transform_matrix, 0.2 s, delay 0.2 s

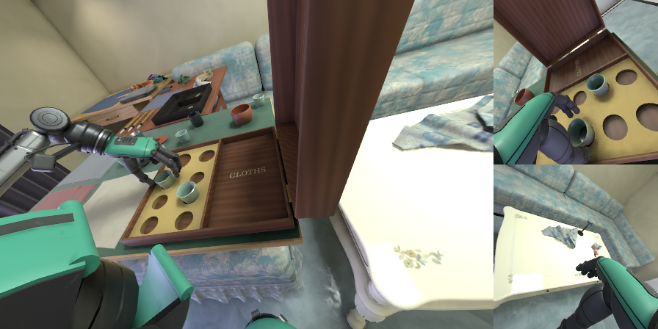R 438 -234 983, 0 0 -100, 100 0 0, 96, tips 15 -12 123, 21 106 124, 4 106 125, -13 107 122, -28 104 102. L 286 490 811, 0 1 -100, -80 60 1, 60, tips 15 -9 124, 24 -84 125, 6 -85 125, -10 -40 66, -21 -40 59. Base. Head 42 25. Camera 250 62 1065, 44 61 -66, 61 -74 -28
right matrix: 0.001 1.000 -0.003 0.438 1.000 -0.001 0.000 -0.234 0.000 -0.003 -1.000 0.983; gripper: 0.096; thumb: 0.015 -0.012 0.123; index: 0.021 0.106 0.124; middle: 0.004 0.106 0.125; ring: -0.013 0.107 0.122; little: -0.028 0.104 0.102
left matrix: -0.602 -0.799 -0.004 0.286 -0.799 0.601 0.007 0.490 -0.003 0.007 -1.000 0.811; gripper: 0.060; thumb: 0.015 -0.009 0.124; index: 0.024 -0.084 0.125; middle: 0.006 -0.085 0.125; ring: -0.010 -0.040 0.066; little: -0.021 -0.040 0.059
base: 0.000 0.000 0.000
head: 0.732 0.436

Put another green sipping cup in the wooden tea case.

left matrix: -0.601 -0.799 -0.004 0.286 -0.799 0.601 0.007 0.490 -0.003 0.007 -1.000 0.831; index: 0.024 -0.084 0.126; middle: 0.006 -0.085 0.126; little: -0.021 -0.039 0.060
